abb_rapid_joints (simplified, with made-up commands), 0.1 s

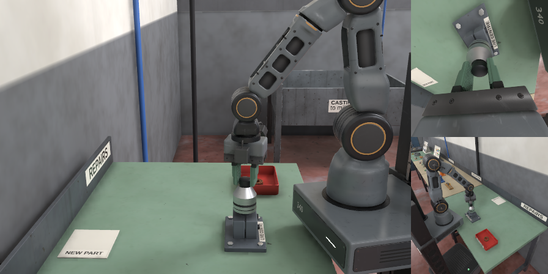R joints 15 0 143 -1 37 -75, 319 -70 157, 0 0 -100, -87 49 0, 30. Torso joints 575. Base. Camera 612 921 603, -18 -93 -31, -98 20 -1
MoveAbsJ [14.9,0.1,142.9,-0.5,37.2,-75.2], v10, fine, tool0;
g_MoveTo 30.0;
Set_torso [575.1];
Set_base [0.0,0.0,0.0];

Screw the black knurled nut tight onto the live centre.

MoveAbsJ [15.0,-0.1,143.0,-0.3,36.9,-46.0], v10, fine, tool0;
g_MoveTo 0.0;
Set_base [0.1,0.0,0.0];
